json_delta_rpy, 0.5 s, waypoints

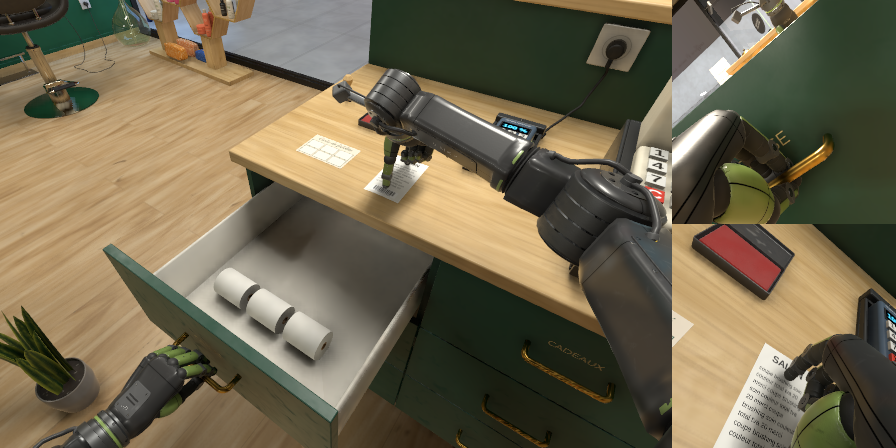R 667 -241 277, 2 3 -100, 70 -71 -1, 50, tips 15 2 124, 15 91 125, 6 44 74, -10 40 66, -21 39 60. L 397 152 110, 49 -50 -71, -49 51 -70, 0, tips 15 -45 122, 21 -52 125, 5 -47 123, -13 -48 122, -28 -58 109. Camera 103 -14 717, 70 -13 -71, -18 -98 0

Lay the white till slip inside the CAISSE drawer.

{"right": {"position": {"x": -0.1, "y": 0.5, "z": -4.0}, "rotation": {"roll": 0.0, "pitch": 0.0, "yaw": 0.1}, "thumb": {"thumb_x": -0.1, "thumb_y": 0.1, "thumb_z": 0.0}, "index": {"index_x": 0.0, "index_y": 0.2, "index_z": 0.0}, "middle": {"middle_x": -0.3, "middle_y": -0.1, "middle_z": -0.4}, "ring": {"ring_x": -0.2, "ring_y": -0.1, "ring_z": 0.4}, "little": {"little_x": -0.1, "little_y": -0.5, "little_z": -0.2}}, "left": {"position": {"x": -1.5, "y": 1.0, "z": 0.0}, "rotation": {"roll": -0.4, "pitch": 0.2, "yaw": 0.6}, "thumb": {"thumb_x": 5.9, "thumb_y": -32.6, "thumb_z": -19.8}, "index": {"index_x": -1.8, "index_y": 21.8, "index_z": -11.0}, "middle": {"middle_x": 0.4, "middle_y": 5.4, "middle_z": -3.5}, "ring": {"ring_x": 1.5, "ring_y": 4.3, "ring_z": -2.9}, "little": {"little_x": 0.1, "little_y": 2.9, "little_z": -0.7}}}
